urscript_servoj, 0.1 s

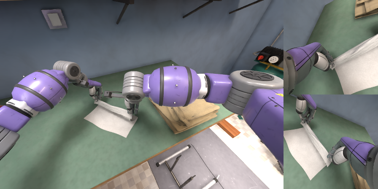R joints 107 23 -91 102 52 -80 89, 515 17 83, -16 9 -98, 98 -7 -17, 0, tips 15 49 121, 21 54 126, 3 54 126, -13 48 122. L joints 87 32 -50 67 61 -73 -7, 638 200 63, -16 9 -98, -85 49 19, 0, tips 17 -44 123, 22 -58 126, 4 -58 125, -12 -53 121. Torso joints 410. Base. Head -5 42. Camera 177 -8 497, 74 -6 -67, -9 -100 0
servoj([1.8635, 0.3954, -1.5964, 1.7773, 0.9034, -1.3997, 1.5478]) # right
rq_move(255) # right
set_thumb([0.015, 0.049, 0.121]) # right
set_index([0.021, 0.054, 0.126]) # right
set_middle([0.003, 0.054, 0.126]) # right
set_ring([-0.013, 0.048, 0.122]) # right
servoj([1.5190, 0.5605, -0.8774, 1.1771, 1.0565, -1.2659, -0.1158]) # left
rq_move(255) # left
set_thumb([0.017, -0.044, 0.123]) # left
set_index([0.022, -0.058, 0.126]) # left
set_middle([0.004, -0.058, 0.125]) # left
set_ring([-0.012, -0.053, 0.121]) # left
set_torso([0.410])
set_base([0.000, 0.000, 0.0000])
set_head([-0.0874, 0.7346])

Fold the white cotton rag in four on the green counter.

servoj([1.8486, 0.3849, -1.6036, 1.7845, 0.9109, -1.3964, 1.5699]) # right
set_thumb([0.018, 0.064, 0.113]) # right
set_index([0.020, 0.039, 0.119]) # right
set_middle([0.005, 0.045, 0.121]) # right
servoj([1.5058, 0.5757, -0.8810, 1.1933, 1.0604, -1.2844, -0.1118]) # left
rq_move(254) # left
set_thumb([0.018, -0.063, 0.114]) # left
set_index([0.020, -0.041, 0.119]) # left
set_middle([0.005, -0.052, 0.122]) # left
set_ring([-0.012, -0.053, 0.122]) # left
